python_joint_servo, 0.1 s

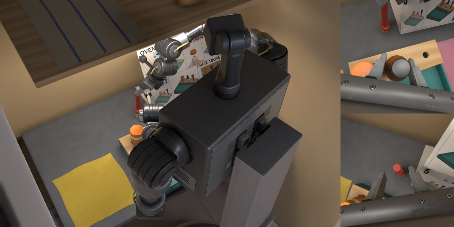R joints 76 30 -100 110 -57 -44 140, 551 -138 998, 51 16 -84, 30 -95 0, 50. L joints 7 -3 -46 115 0 -86 4, 415 -71 987, 44 -40 -80, -68 -74 0, 45. Torso joints 900. Base. Camera -376 665 2306, 44 -46 -77, -72 -69 1
right.servo_j([1.328, 0.521, -1.745, 1.912, -0.994, -0.774, 2.451])
right.gripper.move(0.050)
left.servo_j([0.118, -0.056, -0.802, 2.015, 0.004, -1.502, 0.070])
left.gripper.move(0.045)
torso.move(0.900)
base.move(0.000, 0.000, 0.000)

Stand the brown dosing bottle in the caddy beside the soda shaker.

right.servo_j([1.328, 0.522, -1.745, 1.913, -0.994, -0.775, 2.450])
left.servo_j([0.112, -0.047, -0.812, 2.004, 0.005, -1.479, 0.075])
left.gripper.move(0.034)
